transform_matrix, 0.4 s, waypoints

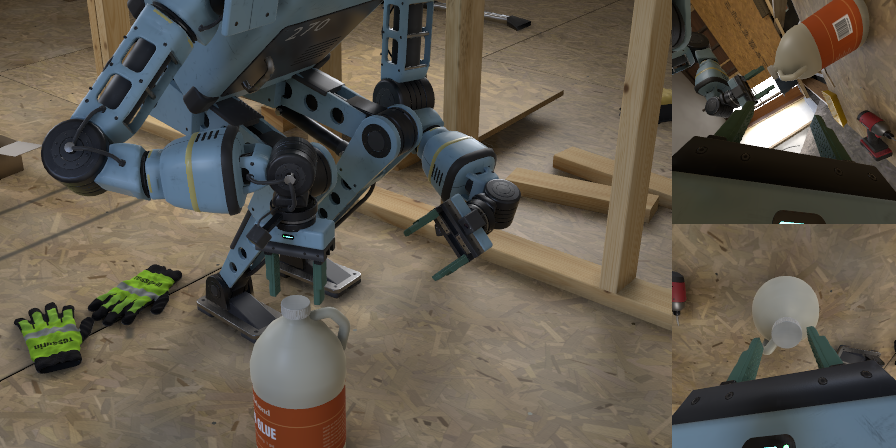R 375 -320 310, 0 0 -100, -93 -36 0, 62. L 413 -43 275, -4 -100 -8, 69 3 -73, 79. Camera 1279 -1221 1081, -60 66 -46, 74 67 -2
right matrix: 0.355 -0.935 -0.005 0.375 -0.935 -0.355 0.000 -0.320 -0.002 0.005 -1.000 0.310; gripper: 0.062
left matrix: -0.726 0.687 -0.040 0.413 0.081 0.028 -0.996 -0.043 -0.683 -0.726 -0.076 0.275; gripper: 0.079

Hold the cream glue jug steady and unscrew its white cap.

right matrix: 0.357 -0.934 -0.005 0.371 -0.934 -0.357 0.001 -0.320 -0.003 0.004 -1.000 0.282
